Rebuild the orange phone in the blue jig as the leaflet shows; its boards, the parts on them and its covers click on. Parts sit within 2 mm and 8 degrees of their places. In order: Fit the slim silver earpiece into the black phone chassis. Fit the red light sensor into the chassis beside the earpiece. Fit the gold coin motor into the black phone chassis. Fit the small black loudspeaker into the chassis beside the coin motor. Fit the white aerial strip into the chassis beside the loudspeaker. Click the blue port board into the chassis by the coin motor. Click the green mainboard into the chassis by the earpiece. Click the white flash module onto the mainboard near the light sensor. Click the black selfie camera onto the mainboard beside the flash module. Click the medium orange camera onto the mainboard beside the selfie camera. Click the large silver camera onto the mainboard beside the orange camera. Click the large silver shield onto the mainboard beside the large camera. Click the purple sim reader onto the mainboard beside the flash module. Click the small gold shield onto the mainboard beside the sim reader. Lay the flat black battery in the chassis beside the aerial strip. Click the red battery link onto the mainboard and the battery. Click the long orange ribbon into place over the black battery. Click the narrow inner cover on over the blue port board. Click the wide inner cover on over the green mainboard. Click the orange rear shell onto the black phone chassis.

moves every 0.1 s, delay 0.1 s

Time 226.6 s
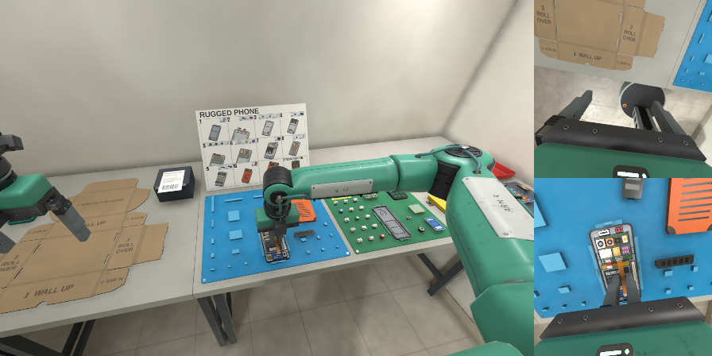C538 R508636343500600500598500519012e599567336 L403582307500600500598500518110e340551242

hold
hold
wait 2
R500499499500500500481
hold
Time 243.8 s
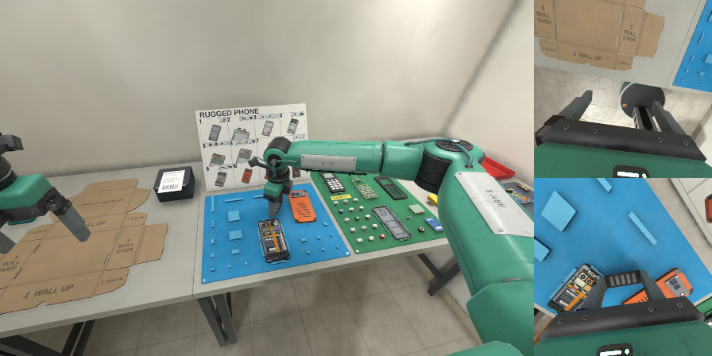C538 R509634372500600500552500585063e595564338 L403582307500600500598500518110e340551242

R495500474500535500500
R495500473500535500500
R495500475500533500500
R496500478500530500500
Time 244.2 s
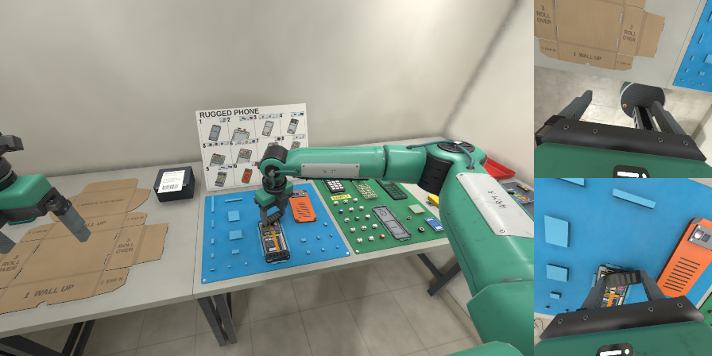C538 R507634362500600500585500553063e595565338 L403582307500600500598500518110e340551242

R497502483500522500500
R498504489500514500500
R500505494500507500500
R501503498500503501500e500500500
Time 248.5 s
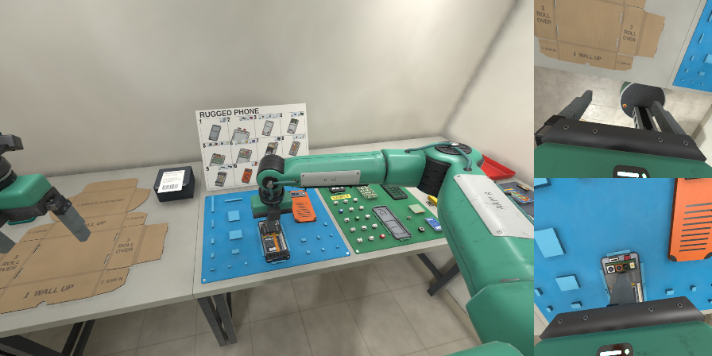C538 R505636355500600500598500519000e595566338 L403582307500600500598500518110e340551242

R501501499
R501502499
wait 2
R501505499
R501509499
R501512500
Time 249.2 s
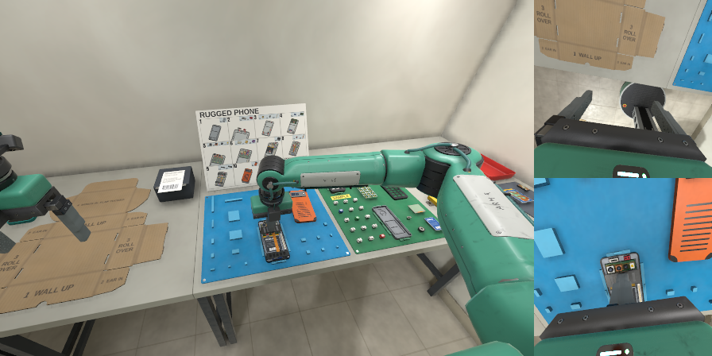C538 R505636355500600500598500519000e595567338 L403582307500600500598500518110e340551243

R501515500
R501515499
hold
hold
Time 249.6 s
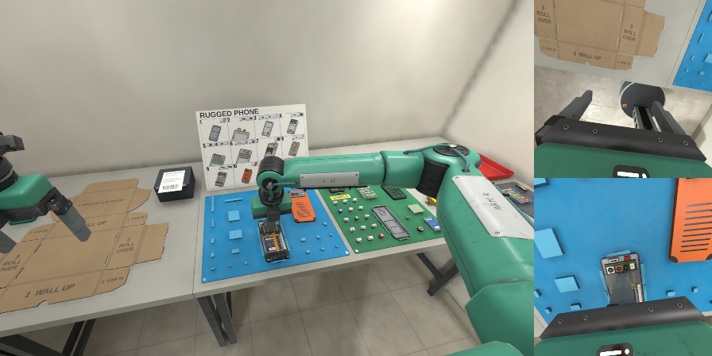C538 R504637356500600500598500519000e594567339 L403582307500600500598500518110e340551244

R501512499
R501508499
R501501499
R501495499500500500540
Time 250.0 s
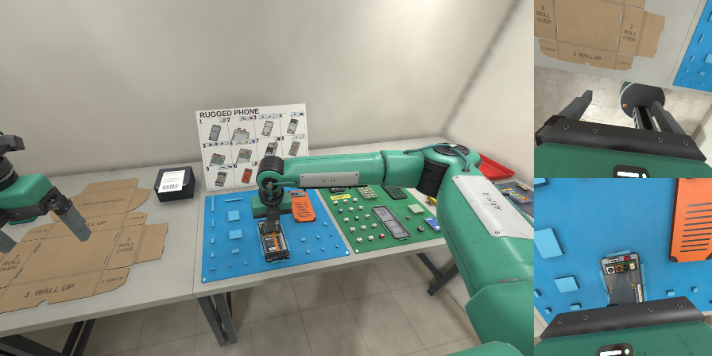C538 R505636355500600500598500519000e594567339 L403582307500600500598500518110e340551243

R501489499501500500540
R502487500501500500540
R506491504500501501540
R512496511500501501535
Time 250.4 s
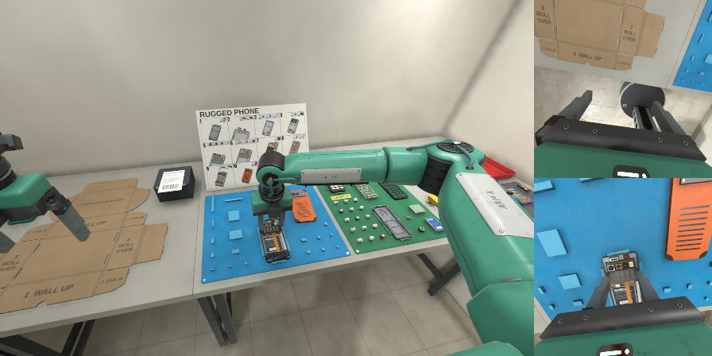C538 R506632356500600500598500518072e596565338 L403581307500600500598500518110e341551242

R521499521500502500500
R529499529
R534499533500503500500e519497492
R536499535500503500500e518495492
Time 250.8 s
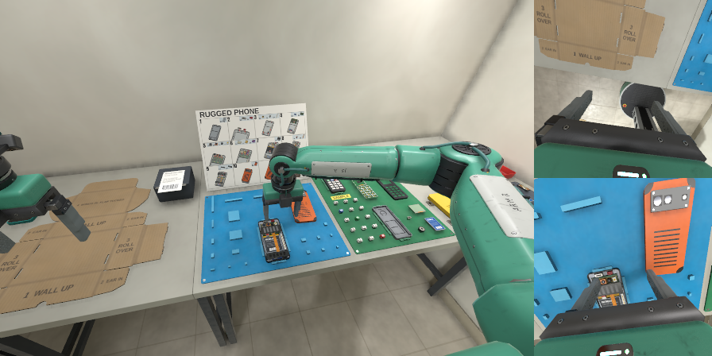C538 R517632367500600500599500515086e603564335 L403582307500600500598500518110e340551242

R535499535500503500500
R532500532
R524502524501502500500
R516504515
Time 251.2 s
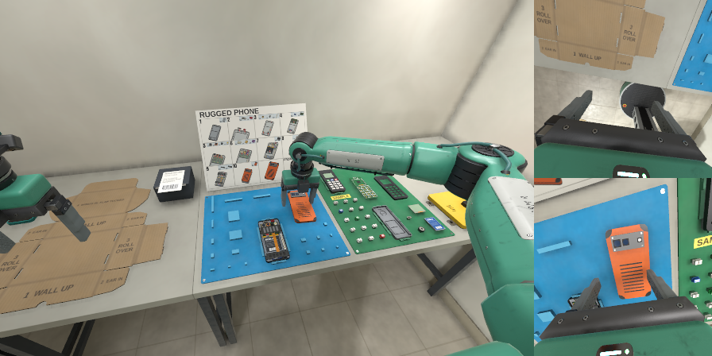C538 R530633380500600499599500512086e608564332 L403582307500600500598500518110e340551242

R508504507
R503503502
hold
hold
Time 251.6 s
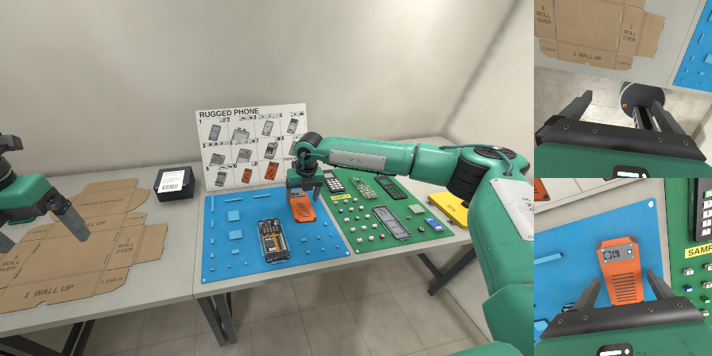C538 R533634383500600500599500511086e609565332 L403582307500600500598500518110e340551242

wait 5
R501501499500500500493
R500503499
R500506499
R500507499
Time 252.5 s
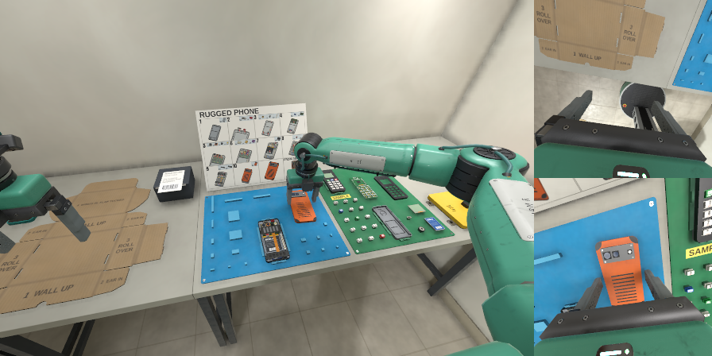C538 R532636383500600500599500511079e609565332 L403582307500600500598500518110e340551242

R501506499
R501504500
hold
hold
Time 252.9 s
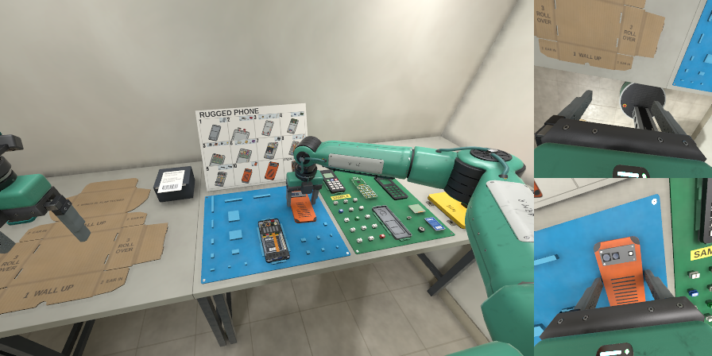C538 R532638383500600500599500511079e608566332 L403582307500600500598500518110e340551242

R501499498500501500490
hold
R501500499500500500500
hold
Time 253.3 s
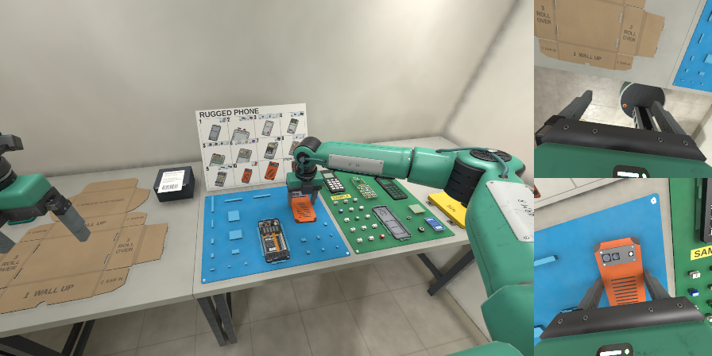C538 R532638383500600500599500511073e608566332 L403582307500600500598500518110e340551242

R500499499500500500494
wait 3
R500497499
R499494497
R494490490500499500500
R488489482
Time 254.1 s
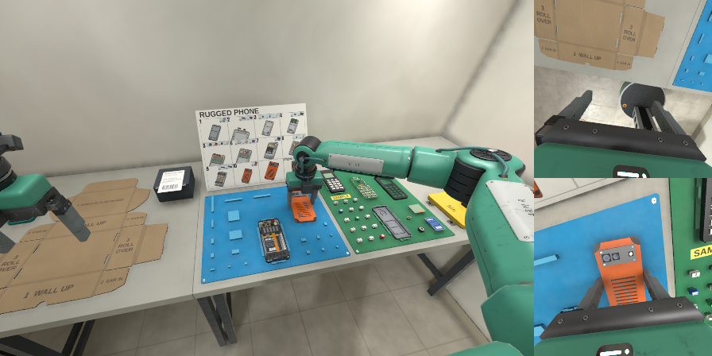C538 R532637382500600500599500511073e608566332 L403582307500600500598500518110e340551242

R480490472500498500500
R474493464500497500500
R470496459500497500500
R469498457500497500500
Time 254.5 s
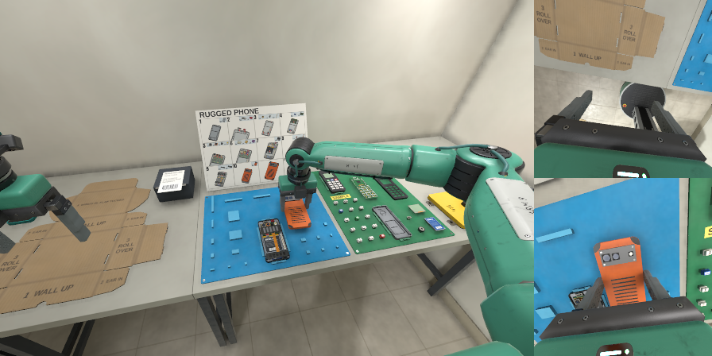C538 R524633372501600500599499514073e607565333 L403582307500600500598500518110e340551242

R470500458500497500500e483500508
R472501461e482501508
R479503469499498501500e485502506
R487505479
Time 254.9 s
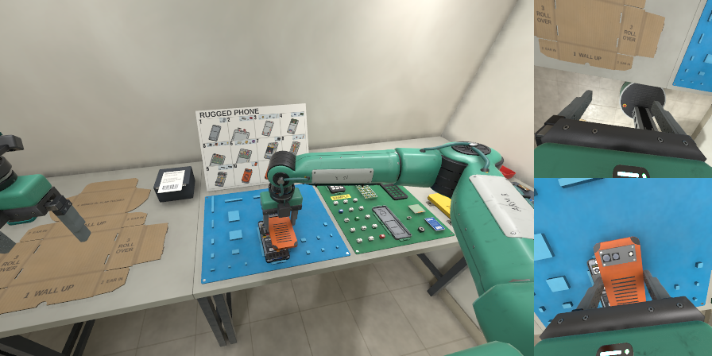C538 R509634352501600501598499518073e599566337 L403582307500600500598500518110e340551242

R494505489
R498504496
R500502499
R501500499
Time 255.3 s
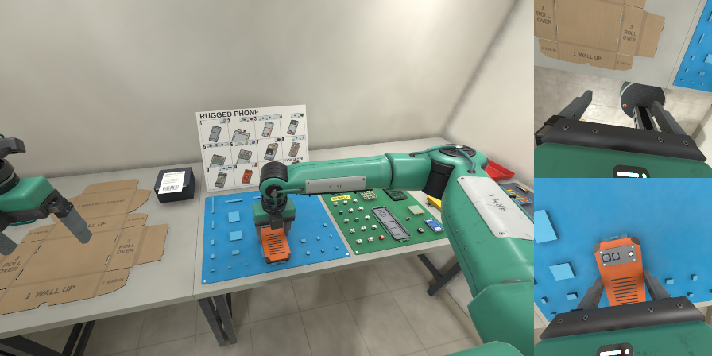C538 R506637348500600500598500519073e597567337 L403583307500600500598500518110e340551242

hold
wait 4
R501500500
R501501500
R500501499
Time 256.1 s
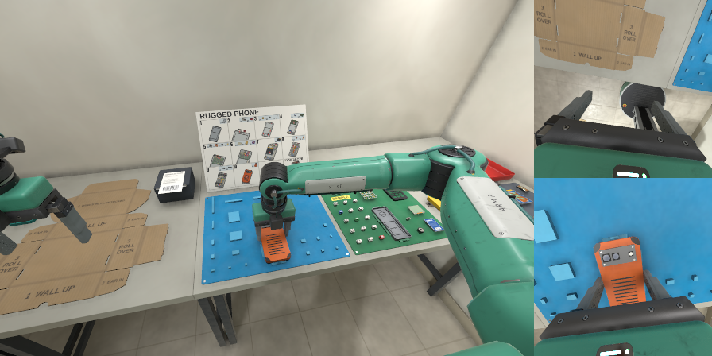C538 R506637349500600500598500519073e597568337 L403583307500600500598500518110e340551242

R500501499
hold
R501500499500500500510
R501500499500500500504
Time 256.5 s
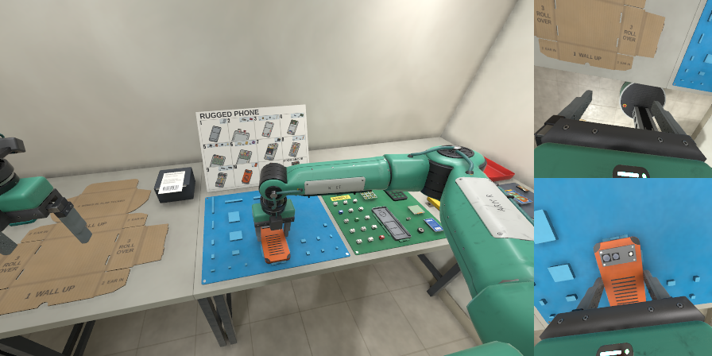C538 R506638349500600500598500519073e597568337 L403583307500600500598500518110e340551242

hold
hold
R501498499
R501497499
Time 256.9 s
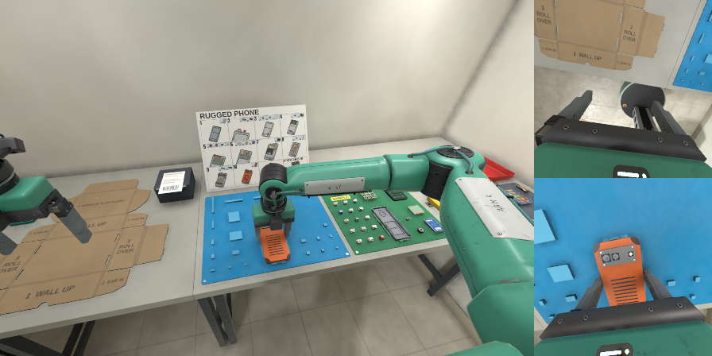C538 R506638348500600500598500519077e597568337 L403583307500600500598500518110e340551242

R501496499
R501495499
R501495500501500500507
hold
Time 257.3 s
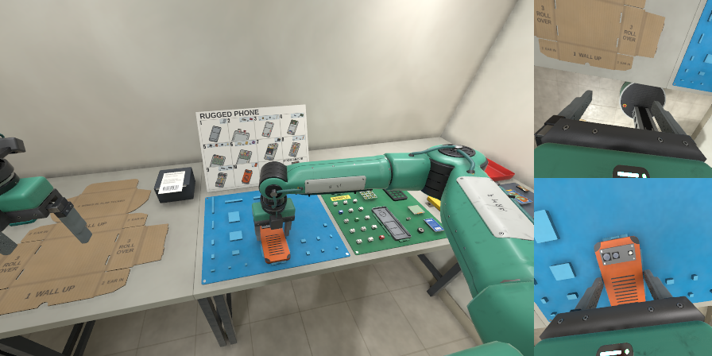C538 R506636348500600500598500519079e597567337 L403583307500600500598500518110e340551242

R501499499500500500500
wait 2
R501499499500500500460
R501499499500500500460
R501499499500500500460
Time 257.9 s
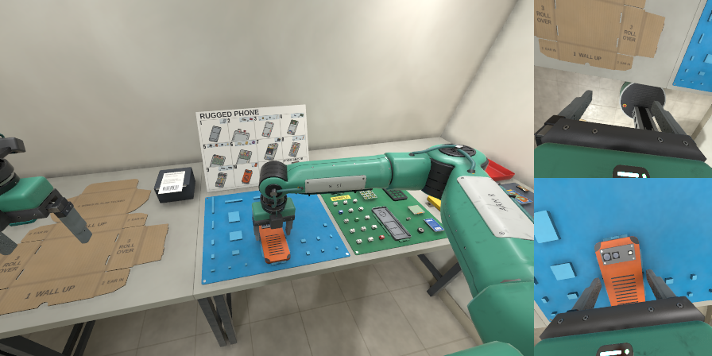C538 R506636348500600500598500519075e597567337 L403583307500600500598500518110e340551242

R501499499500500500471
hold
hold
hold
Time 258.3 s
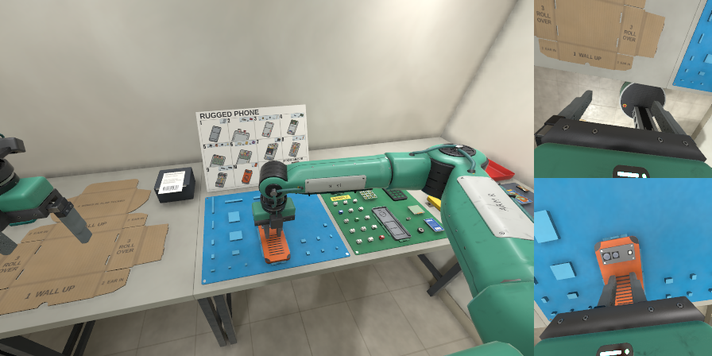C538 R506636348500600500598500519025e597567337 L403583307500600500598500518110e340551242

R501500498
R502500496
R502500496
R501501497
R501502498
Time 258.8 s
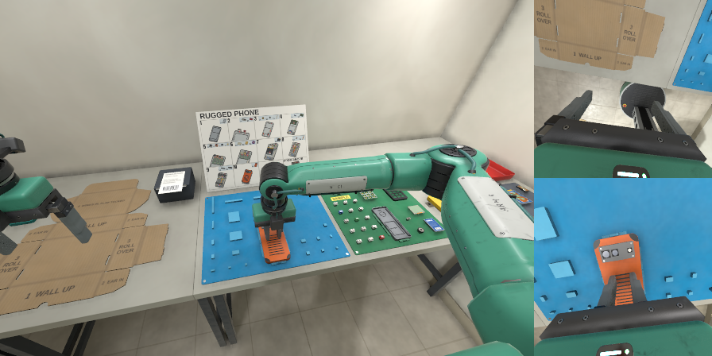C538 R506636347500600500598500519025e597567337 L403583307500600500598500518110e340551242

R501502499
hold
R501502499
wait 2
R501506500
R501509500
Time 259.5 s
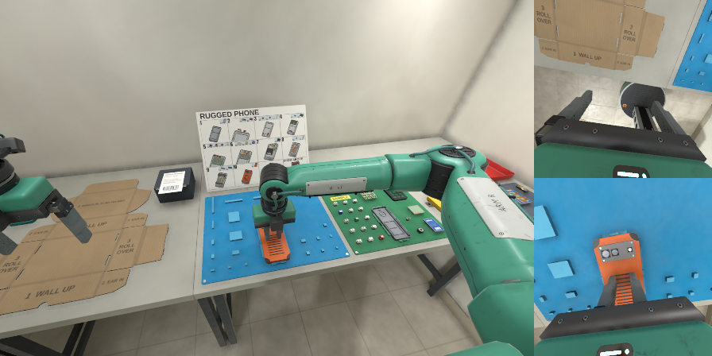C538 R506637347500600500598500519025e597568337 L403583307500600500598500518110e340551242

R501513500
R502516500
R502516499
hold
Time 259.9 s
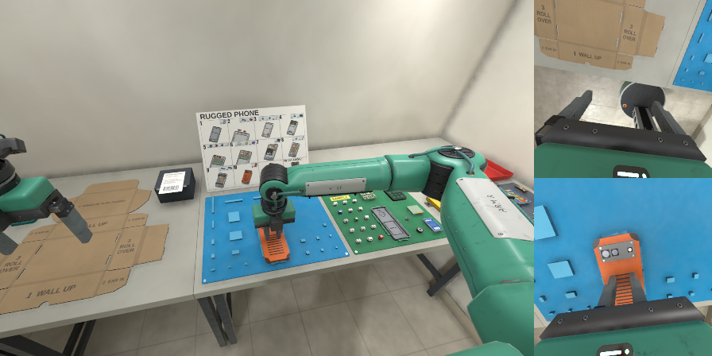C538 R506637348500600501598500519025e597568338 L403583307500600500598500518110e340552243

R502516499
hold
hold
hold
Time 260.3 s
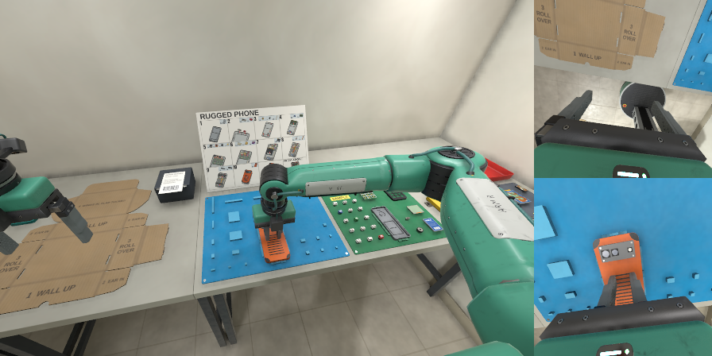C538 R506637348500600500598500519025e597568338 L403583307500600500598500518110e340552243

R501510499500500500540
R501503500500500500540
R500491503500500500540
R495476507500500500540
R496461512501500500540
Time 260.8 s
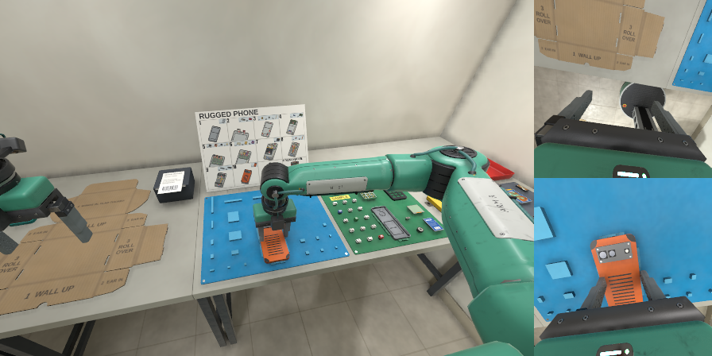C538 R506636348500600500598500519070e597567337 L403583307500600500598500518110e340551242

R498457513
R500460508e496478501
R501466503
R500475500
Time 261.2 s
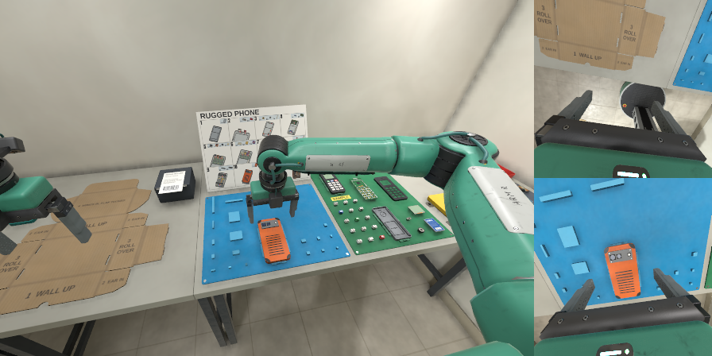C538 R505617353500600500598500519110e596557338 L403583307500600500598500518110e340551242

R501484499
R501492499
R501497499
hold
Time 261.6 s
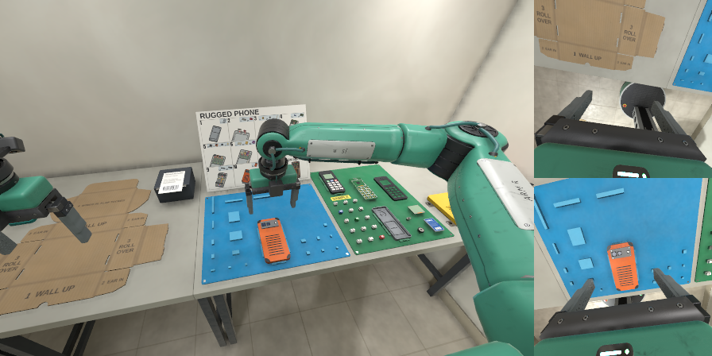C538 R505611353500600500598500519110e597555337 L403583307500600500598500518110e340551242

hold
hold
hold
hold
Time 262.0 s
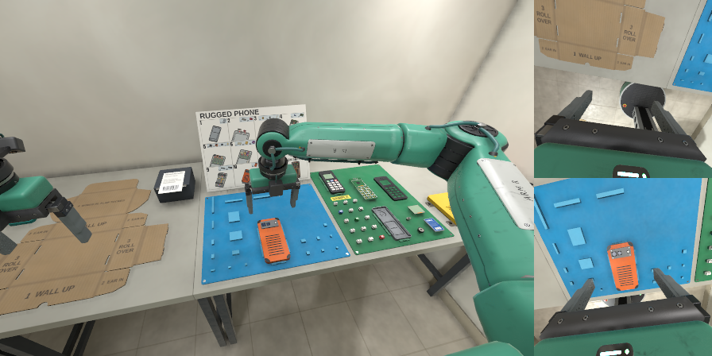C538 R505611353500600500598500519110e596555337 L403583307500600500598500518110e340551242

hold
hold
hold
hold
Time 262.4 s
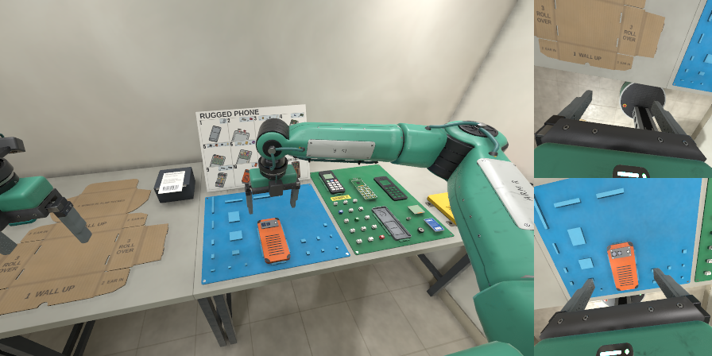C538 R505611353500600500598500519110e596555337 L403583307500600500598500518110e340551242

done
